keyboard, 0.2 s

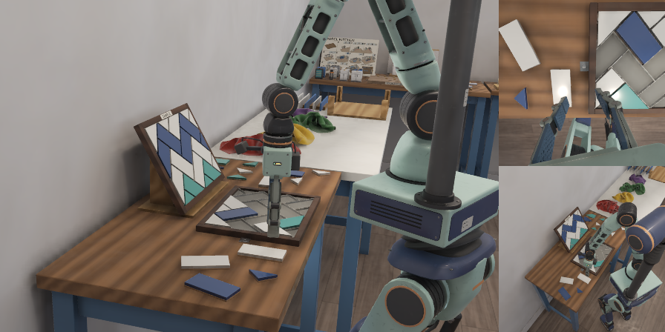R 74 493 1219, 0 100 0, 1 0 100, 63. Base. Camera 554, 1 29 96, 100 -4 0

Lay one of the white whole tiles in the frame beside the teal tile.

> a13 f8 s30 e9
